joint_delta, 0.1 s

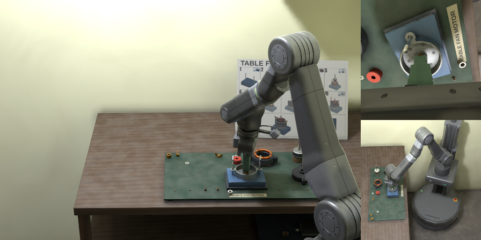R joints 38 40 90 0 49 -43, 401 -348 921, 1 -1 -100, -9 100 -1, 0. Torso joints 472. Camera 21 1298 1965, 31 -83 -46, -94 -35 0

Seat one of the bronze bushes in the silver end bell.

R500507504502494499500 T498
